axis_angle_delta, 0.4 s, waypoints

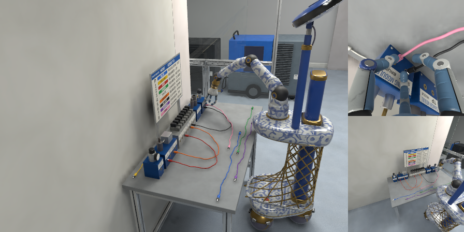R 631 -242 899, 28 1 -96, -28 96 -7, 36, tips 0 -24 147, 21 11 146, -29 11 147. Base. Camera 30 1947 1928, 36 -82 -45, -93 -37 -7

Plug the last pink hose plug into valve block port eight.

position: -5.7 7.5 2.8; rotation: 0.00 0.22 0.98 13.3; gripper: 3.3; thumb: 0.0 0.0 0.0; index: 0.1 0.1 0.0; middle: 0.7 0.1 -0.1
base: 0.0 0.0 0.0
